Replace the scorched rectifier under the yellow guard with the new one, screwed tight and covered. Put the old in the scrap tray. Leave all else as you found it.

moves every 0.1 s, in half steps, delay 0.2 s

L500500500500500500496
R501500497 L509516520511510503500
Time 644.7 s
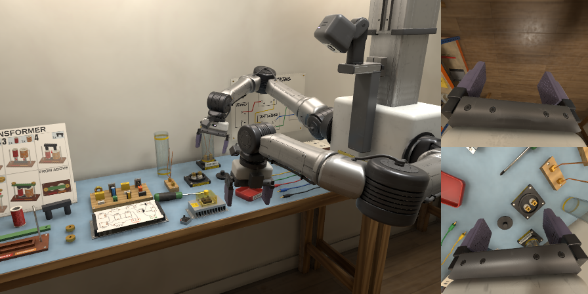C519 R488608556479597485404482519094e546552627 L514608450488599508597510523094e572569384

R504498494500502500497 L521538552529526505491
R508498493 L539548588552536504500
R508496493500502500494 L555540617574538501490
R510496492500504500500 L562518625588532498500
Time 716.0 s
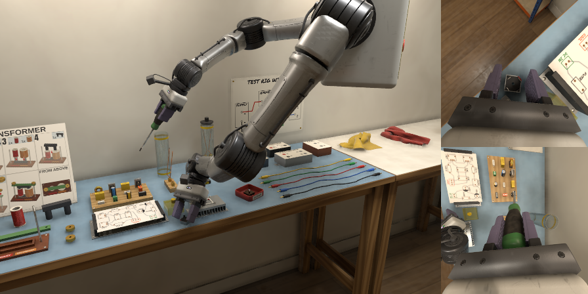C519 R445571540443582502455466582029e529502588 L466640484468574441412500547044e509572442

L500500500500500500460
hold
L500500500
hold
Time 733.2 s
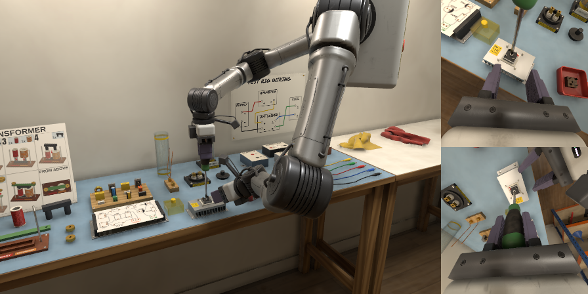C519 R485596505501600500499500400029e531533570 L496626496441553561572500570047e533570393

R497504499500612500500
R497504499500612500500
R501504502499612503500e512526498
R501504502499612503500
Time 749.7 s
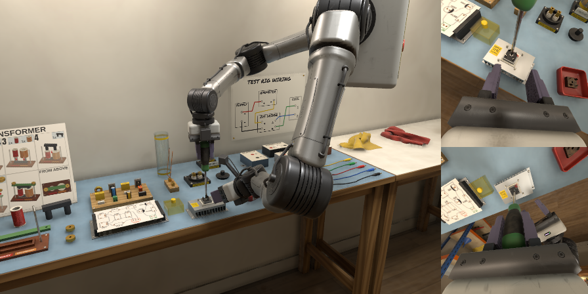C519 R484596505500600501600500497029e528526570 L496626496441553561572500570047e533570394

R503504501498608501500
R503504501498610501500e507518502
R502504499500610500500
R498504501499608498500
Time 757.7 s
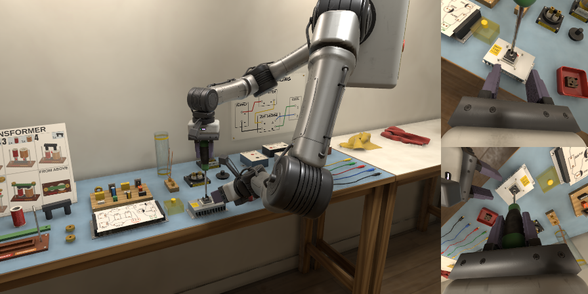C519 R485595505500600500400500494029e536544568 L496626496441553561572500570047e533570394

R500498500500394500500
R500500500499392498500
R499500503499394498500e487472504
R500498500500394500500
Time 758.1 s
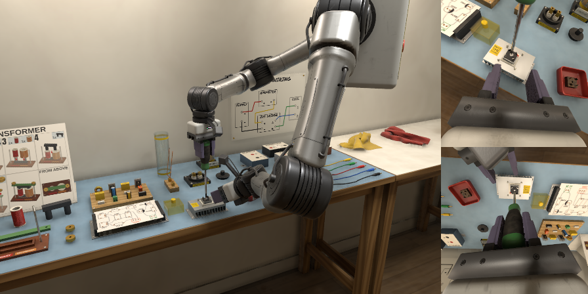C519 R485595505500600500433500425029e533538570 L496626496441553561572500570047e533570393

R500498500500392500500
R502500499500392500500e490476501
R499500503500394500500
R500500500500394500500
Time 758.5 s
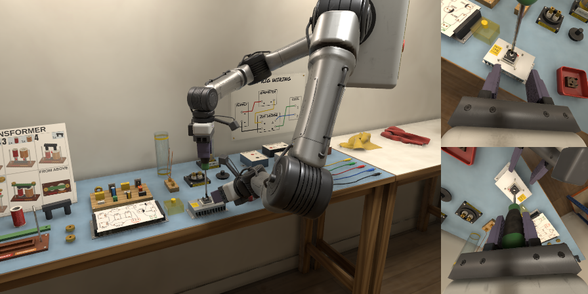C519 R485595505500600500507500400029e531532571 L496626496441553561572500570047e533570393

R500500500500392500500
R500498500500394500500e489476499
R498498501500394500500
R500498500500394500500
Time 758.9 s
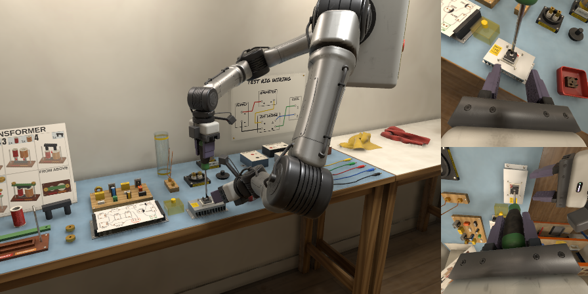C519 R485595506500600500577500436029e529528571 L496626496441553561572500570047e533570394

R502500499500392500500
R500500500500392500500e492482496
R498500501500392500500
R497500499500394500500
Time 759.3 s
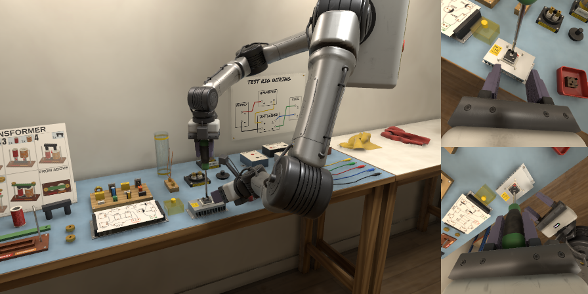C519 R485595506500600500599500511029e528524571 L496626496441553561572500570047e533570393

R499500498500394500500
R500500500500394500500e492482494
R500500500500392500500
R499498498500392500500
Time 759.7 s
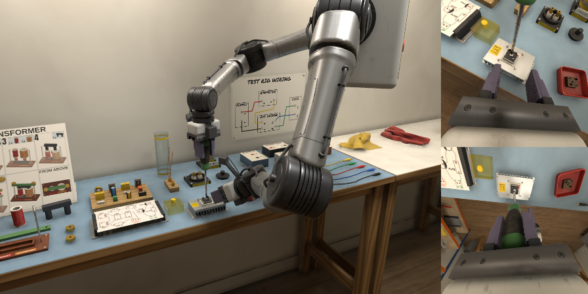C519 R485595505500600500562500579029e527521570 L496626496441553561572500570047e533570394

R502500499500400500500
R500506500500438500500
R500514500500484500500
R499512498500540500500e501504496
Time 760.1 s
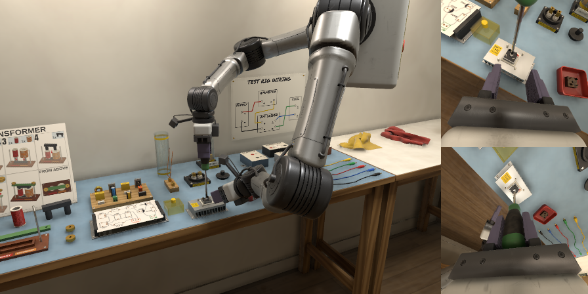C519 R485595505500600500500500600029e526520569 L496626496441553561572500570047e533570393

R500504500500584500500
R500504500500604500500
R501504502500610500500
R501504504498610501500e507516508
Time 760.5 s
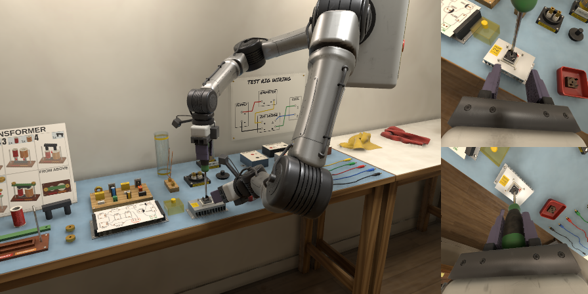C519 R484596505500600501547499588029e526522569 L496626496441553561572500570047e533570394

R501504504498610501500
R501504502500610500500
R503504501500608500500e504514501
R500504500500610500500
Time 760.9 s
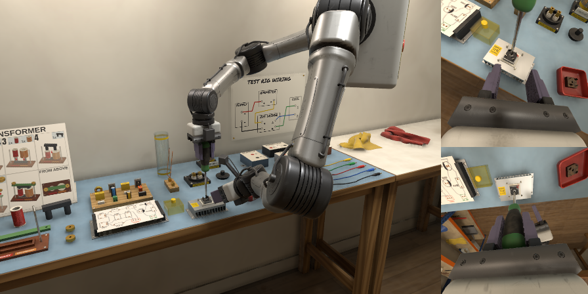C519 R484596505500600500596500527029e528525570 L496626496441553561572500570047e533570394

R500504500500610500500
R500504500500608500500
R501504502498608501500e508518504
R501504502498610501500
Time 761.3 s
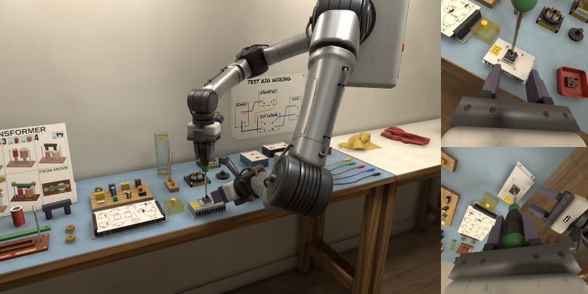C519 R485596505500600501586500450029e529529570 L496626496441553561572500570047e533570394

R500504500500610500500
R500504500500610500500
R501504502498604501500e509520501
R501504502498568501500
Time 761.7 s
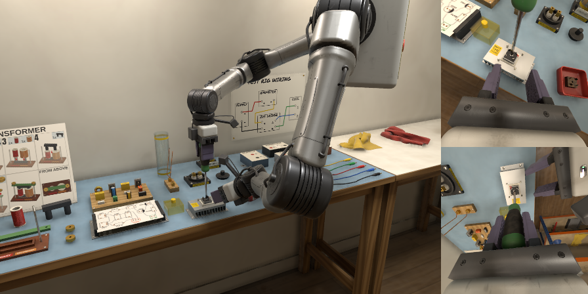C519 R485596505500600501525501403029e531533570 L496626496441553561572500570047e533570394

R500504500500528500500
R500504500500510500500
hold
R501504502498510501500
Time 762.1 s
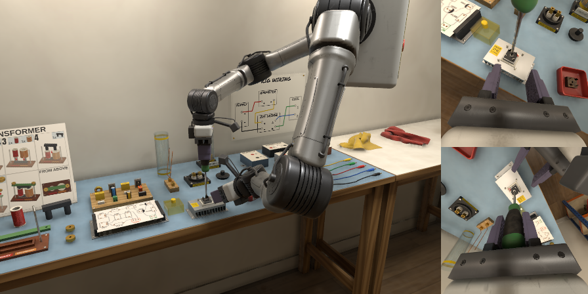C519 R485596505500600501497501400029e531534570 L496626496441553561572500570047e533570394

R500504500500536500500
R500504500500564500500
R498504501500578500500
R499504503498576501500e507516502
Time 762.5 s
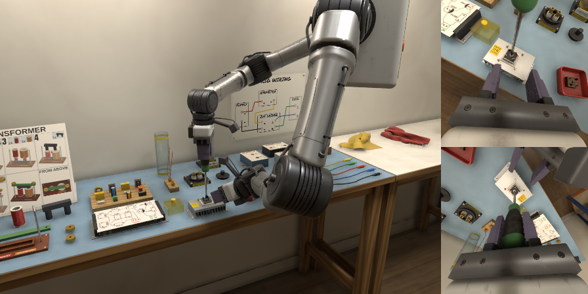C519 R485596505500600501475501403029e532535570 L496626496441553561572500570047e534570394

R499504503498550501500
R501504502
R500504500500510500500
hold
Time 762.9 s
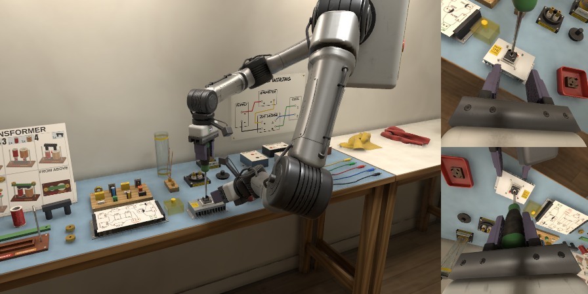C519 R485596505500600500446500416029e533537570 L496626496441553561572500570047e533570393

R500504500500506500500 L501498502501498502500
R501502504498498501500 L499484511504488511500
R501498504498490501500 L499468521507476523500
R501480502 L499456530513470532500
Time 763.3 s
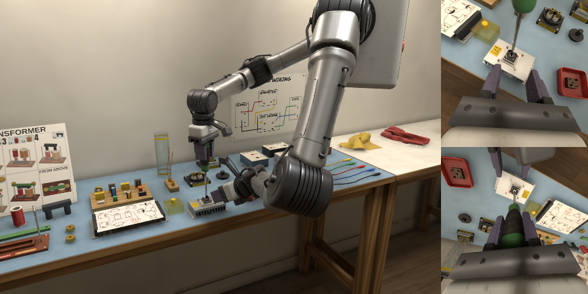C519 R484596505500600500447500415029e533537570 L496624497437550559569502572047e536572395

R498460501501504497500 L497448530514466537500
R494454513501536491500 L497448530517468539500
R495462525502568487500 L500448532519470540500
R494474533505588482500e503498509 L500446534523474543500
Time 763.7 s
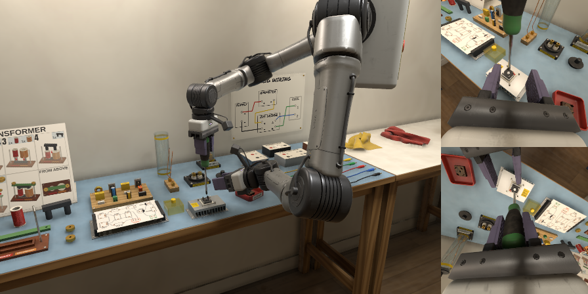C519 R484590506503600500440502420029e532535571 L495614504414525545549509587047e549581405

R494484538506598479500e502500506 L502444533523476545500
R491484537510600480500e503506501 L502444531523480545500
R492488534514596479500e502504499 L504446532523484545500
R492490528513578481500 L505454528522488541500
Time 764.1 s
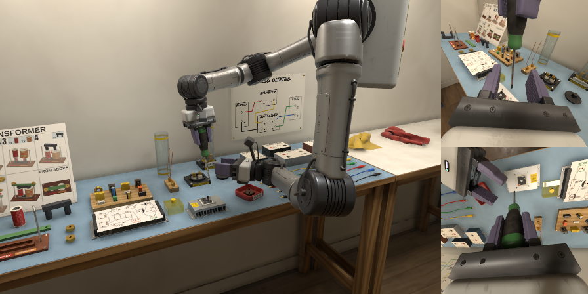C519 R483585514517599498404516478029e533535573 L496602511405489530529506595047e554586419

R495490518513554487500 L504462524517492532500
R499496511506528494500 L502478512510496518500
hold
hold
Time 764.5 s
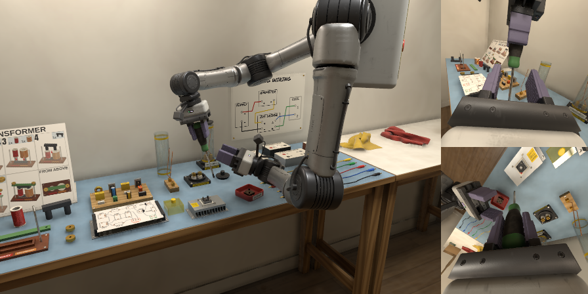C519 R482583519526597496406526521029e533536572 L496594515409464520522499597047e552588429

hold
L483492506
L463484510
L450480514
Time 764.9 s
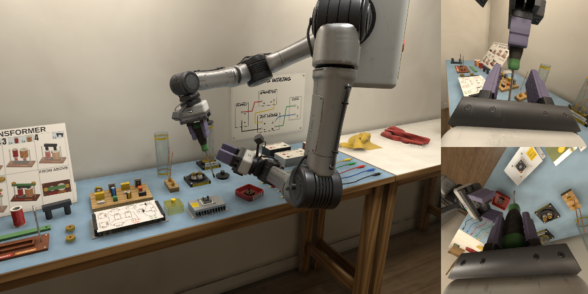C519 R482584519526597496406526522029e533536573 L495594516409464520522499597047e551588429

L449480512498500501500
L459484509
L472488505e476496504
L486496502
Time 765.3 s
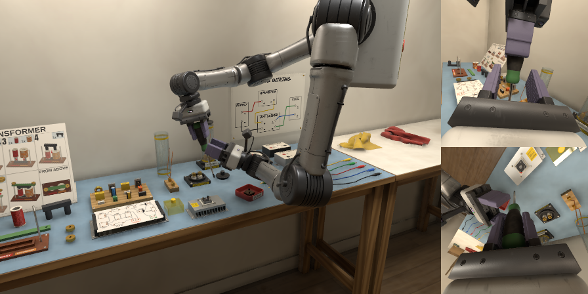C519 R482583519526597496406526521029e533536573 L485590518409463521522500597047e546587432

hold
hold
L502500499500500500460
L500498500500500500460
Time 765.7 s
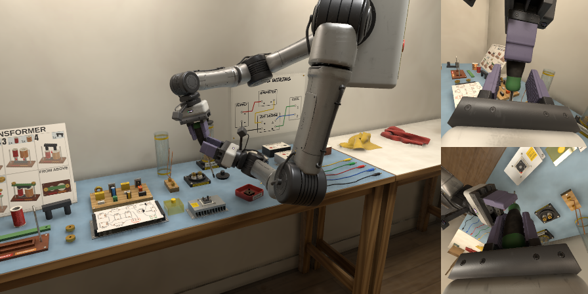C519 R482583519526597496406526521029e533536573 L483589519409464521522500597047e544587432

L500500500500500500460
L500500500500500500460
L500500500500500500464
hold
hold
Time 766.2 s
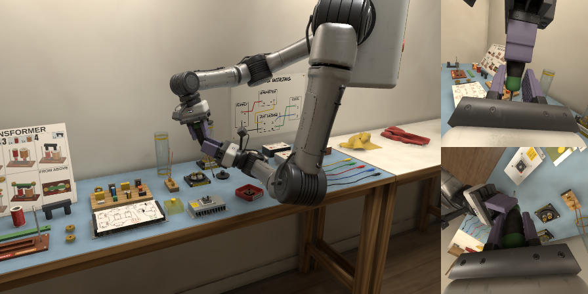C519 R482583519526597496406526521029e533536573 L483589519409464521522500597027e544587432

hold
hold
hold
R499500498500500500523
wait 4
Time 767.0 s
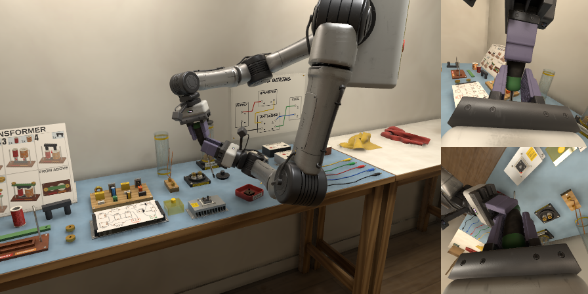C519 R482583519526597496406526521036e533536572 L483589519409464521522500597027e544587432

hold
hold
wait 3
R494474500
R484446503501500502500 L498502501501500497500
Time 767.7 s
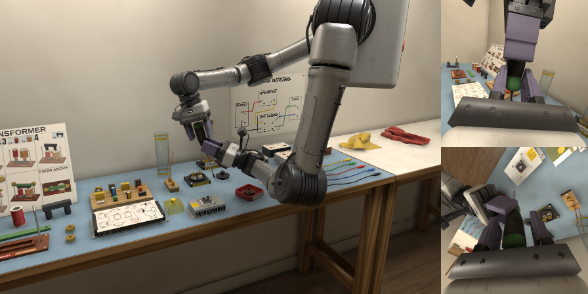C519 R482583519526597496406526521052e533536572 L483589519409464521522500597027e544587432

R465428507502498508500 L483520506500498481500
R450430514506498517500 L468540511501496464500
R435454526509494535500 L460552513501494451500
R421484534512490551500e494468521 L456560512501492445500
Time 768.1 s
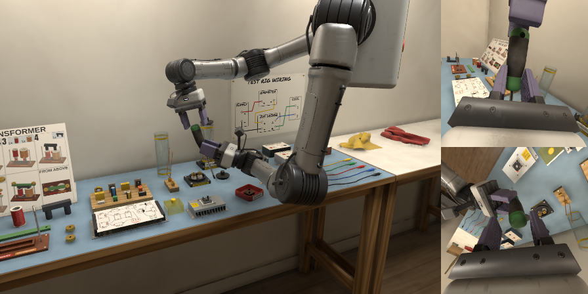C519 R475570520519598498404519521052e529528572 L480593520405476519521497598027e545587434

R416498538514490556500e499478523 L458562514501490445500
R413498537516490556500e502484518 L458562514501488445500
R412498539517488558500e501490516 L458560512499486446500
R415498536518488555500e504496513 L459560511499484446500
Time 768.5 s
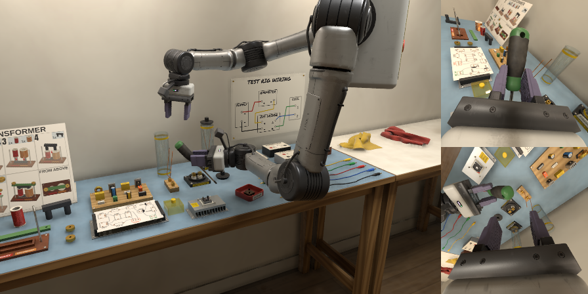C519 R457568528481598509403480514052e529522576 L471607523402516512510489599027e548588443

R430498531516492547500e502502508 L461562511497480446500
R446496522512494536500e501500504 L461560511498478448500
R471498514507496521500 L461558511496476449500
L463558510495474451500
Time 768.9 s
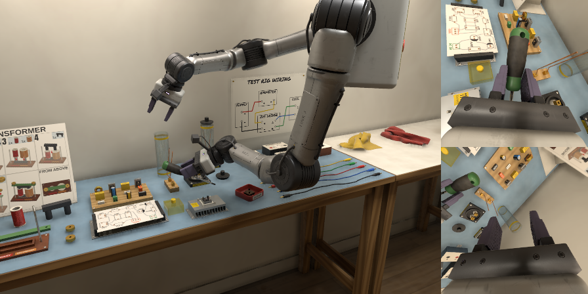C519 R442567534448584517415447504052e529522578 L462620525415553498492490599027e544586457

R498502501 L472562509495478460500
L481564506495484472500
L491556503497492484500
L496542501
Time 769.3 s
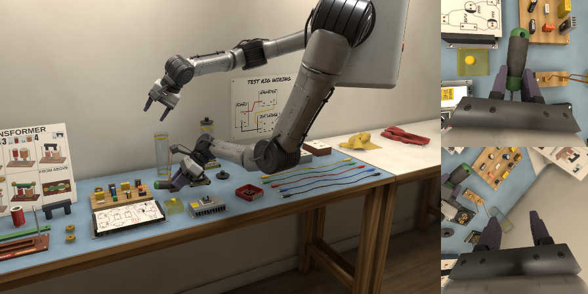C519 R440567535445582517417444502052e529522578 L455634527436575483474499597027e534580472

L502530499
L502520499
L500508500
L498502501
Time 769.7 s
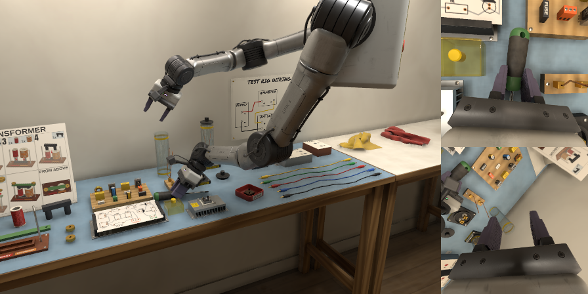C519 R441567535445582517417444502052e529522578 L455641527438577483473500596027e532578475

hold
hold
L500500500500500500517
hold
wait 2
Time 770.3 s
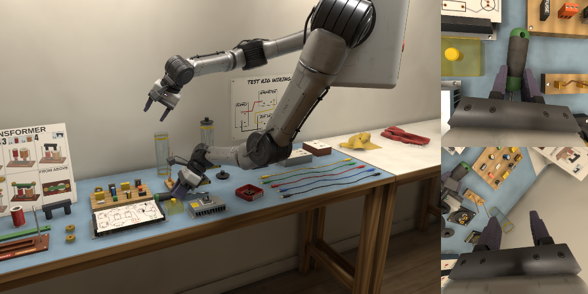C519 R441567535445582517417444502052e529522578 L455641527438577483473500596027e532578475

hold
hold
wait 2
L503472501
L504442499
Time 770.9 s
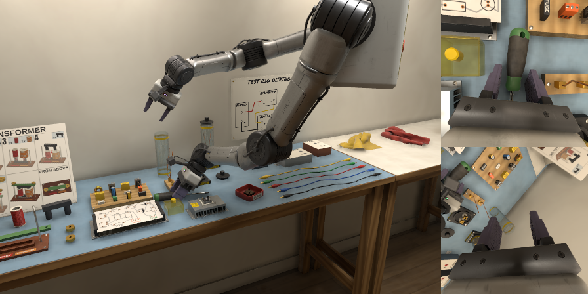C519 R441567535445582517417444502052e529522578 L455641527438577483473500596044e532578475

L505428484501508502500
L506428462501520502496
L507450430499534504500
L503474413498546507494
